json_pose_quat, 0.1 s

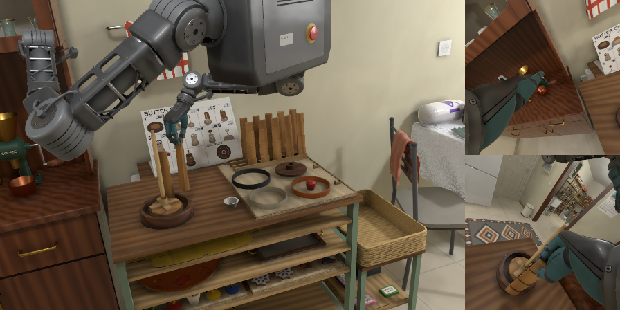R 448 -32 251, 0 12 -99, -9 99 12, 3, tips 15 37 124, 23 55 125, 6 54 125, -10 43 56. L 543 339 458, 0 -1 -100, -98 17 0, 28, tips 55 -104 74, 26 -143 97, 4 -150 106, -17 -142 101. Base. Camera -644 834 749, 64 -67 -38, -74 -66 -8
{"right": {"position": [0.448, -0.032, 0.251], "rotation": [0.000, -0.044, 0.997, 0.060], "gripper": 0.003, "thumb": [0.015, 0.037, 0.124], "index": [0.023, 0.055, 0.125], "middle": [0.006, 0.054, 0.125], "ring": [-0.010, 0.043, 0.056]}, "left": {"position": [0.543, 0.339, 0.458], "rotation": [0.003, 0.642, -0.766, 0.002], "gripper": 0.028, "thumb": [0.055, -0.104, 0.074], "index": [0.026, -0.143, 0.097], "middle": [0.004, -0.150, 0.106], "ring": [-0.017, -0.142, 0.101]}, "base": [0.000, 0.000, 0.000]}

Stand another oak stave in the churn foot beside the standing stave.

{"right": {"position": [0.447, -0.010, 0.248], "rotation": [0.000, -0.048, 0.997, 0.060], "gripper": 0.000, "thumb": [0.017, 0.054, 0.118], "index": [0.022, 0.046, 0.122], "middle": [0.005, 0.046, 0.121]}, "left": {"rotation": [0.003, 0.642, -0.766, 0.003], "thumb": [0.055, -0.104, 0.075], "middle": [0.004, -0.153, 0.102], "ring": [-0.018, -0.145, 0.097]}}
